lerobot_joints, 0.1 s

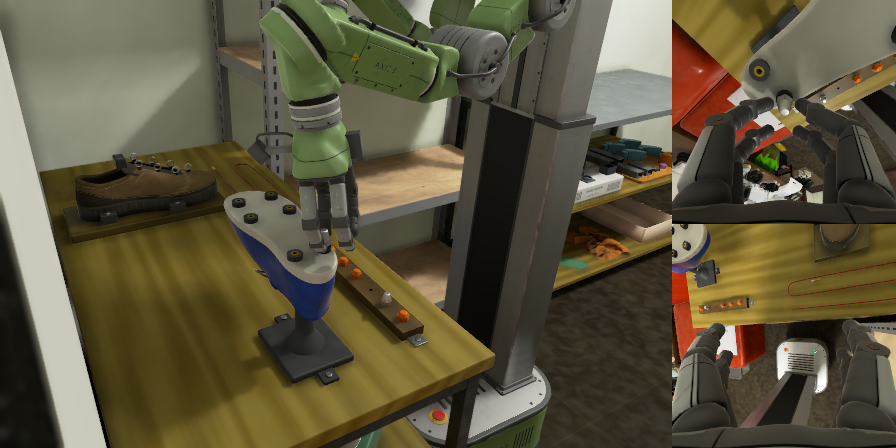R joints 15 -36 34 136 144 151 -149, 344 -163 268, 37 32 -87, 0 -94 -34, 126, tips 18 -74 147, 18 74 147, -18 74 147, -18 -74 147. L joints 12 30 18 60 106 154 153, 571 337 195, -14 11 -98, -60 -80 0, 22, tips 18 19 146, 18 -19 147, -18 -19 147, -18 19 146. Torso joints 822. Base. Camera 872 878 538, -43 -77 -47, -88 47 2
{"right_j1.pos": 15.1, "right_j2.pos": -36.3, "right_j3.pos": 34.0, "right_j4.pos": 136.1, "right_j5.pos": 143.8, "right_j6.pos": 150.6, "right_j7.pos": -148.6, "right_grip.pos": 100, "right_thumb_x.pos": 18.4, "right_thumb_y.pos": -73.8, "right_thumb_z.pos": 146.7, "right_index_x.pos": 18.4, "right_index_y.pos": 73.6, "right_index_z.pos": 146.7, "right_middle_x.pos": -18.4, "right_middle_y.pos": 73.6, "right_middle_z.pos": 146.7, "right_ring_x.pos": -18.4, "right_ring_y.pos": -73.6, "right_ring_z.pos": 146.7, "left_j1.pos": 12.0, "left_j2.pos": 30.4, "left_j3.pos": 18.2, "left_j4.pos": 60.3, "left_j5.pos": 106.5, "left_j6.pos": 153.8, "left_j7.pos": 152.9, "left_grip.pos": 18, "left_thumb_x.pos": 18.4, "left_thumb_y.pos": 19.2, "left_thumb_z.pos": 146.5, "left_index_x.pos": 18.4, "left_index_y.pos": -19.2, "left_index_z.pos": 146.5, "left_middle_x.pos": -18.4, "left_middle_y.pos": -19.2, "left_middle_z.pos": 146.6, "left_ring_x.pos": -18.4, "left_ring_y.pos": 18.9, "left_ring_z.pos": 146.2, "t1.pos": 821.6, "forward.pos": 0.0, "left.pos": 0.0, "turn_left.pos": 0.0}

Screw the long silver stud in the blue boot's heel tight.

{"right_j1.pos": 15.1, "right_j2.pos": -36.3, "right_j3.pos": 34.0, "right_j4.pos": 136.1, "right_j5.pos": 143.7, "right_j6.pos": 150.6, "right_j7.pos": -148.6, "right_grip.pos": 100, "right_thumb_x.pos": 18.4, "right_thumb_y.pos": -73.8, "right_thumb_z.pos": 146.7, "right_index_x.pos": 18.4, "right_index_y.pos": 73.6, "right_index_z.pos": 146.7, "right_middle_x.pos": -18.4, "right_middle_y.pos": 73.6, "right_middle_z.pos": 146.7, "right_ring_x.pos": -18.4, "right_ring_y.pos": -73.6, "right_ring_z.pos": 146.7, "left_j1.pos": 12.1, "left_j2.pos": 30.3, "left_j3.pos": 18.4, "left_j4.pos": 60.3, "left_j5.pos": 106.7, "left_j6.pos": 153.4, "left_j7.pos": 151.6, "left_grip.pos": 11, "left_thumb_x.pos": 18.4, "left_thumb_y.pos": 14.3, "left_thumb_z.pos": 146.5, "left_index_x.pos": 18.4, "left_index_y.pos": -14.2, "left_index_z.pos": 146.5, "left_middle_x.pos": -18.4, "left_middle_y.pos": -14.2, "left_middle_z.pos": 146.6, "left_ring_x.pos": -18.4, "left_ring_y.pos": 14.9, "left_ring_z.pos": 146.2, "t1.pos": 821.6, "forward.pos": 0.2, "left.pos": 0.0, "turn_left.pos": 0.0}
